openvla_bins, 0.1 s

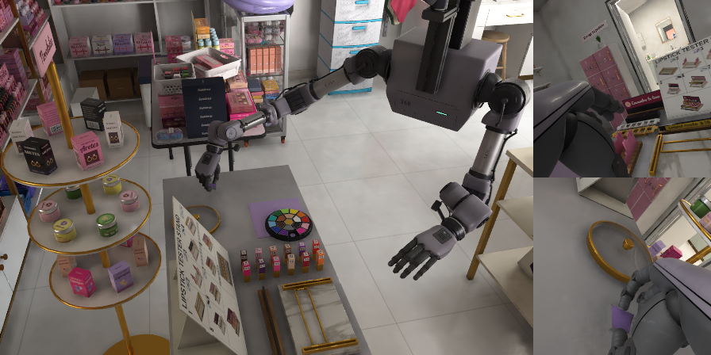R -212 39 1783, -1 81 59, -44 53 -73, 10, tips 15 28 108, 22 63 110, 5 43 68, -11 40 60, -27 38 55. L 359 224 1201, -53 76 38, 63 6 77, 96, tips 15 12 123, 26 -105 124, 5 -106 125, -16 -106 122, -40 -102 103. Base. Camera 1102, 0 -81 -58

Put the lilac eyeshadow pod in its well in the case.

143 134 118 131 123 125 0 128 128 128 128 128 128 128 128 127 128 129 127 128 129 127 128 128 128 128 128 128 255 128 128 128 128 128 128 128 128 128 128 128 128 128 128 128 128 128 128
